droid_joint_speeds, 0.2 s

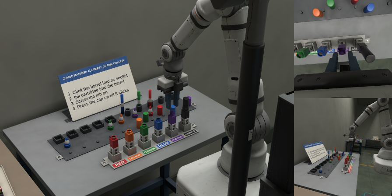R joints -5 10 130 0 39 1, 432 29 137, 0 0 -100, 7 -100 0, 26. Torso joints 490. Base. Camera -820 907 1036, 74 -45 -49, -52 -85 -1

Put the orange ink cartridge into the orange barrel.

[0.23, 0.08, -0.50, 0.00, 0.42, -0.23, 0.77, 0.000, 0.000, 0.000, 0.00]
